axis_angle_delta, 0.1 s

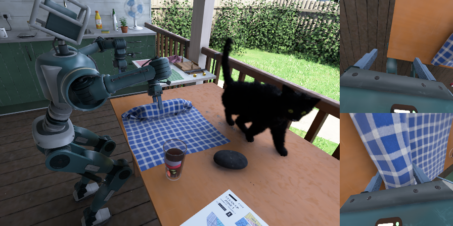R 417 -182 50, -11 -49 -87, -17 -85 50, 75. L 328 103 149, -2 -1 -100, -19 -98 2, 100. Base. Camera -80 -988 615, 49 68 -54, 82 -57 3

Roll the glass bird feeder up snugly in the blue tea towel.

right position: 0.0 0.0 0.0; rotation: 0.58 -0.06 -0.81 0.1; gripper: 5.1
base: 0.0 0.0 0.0
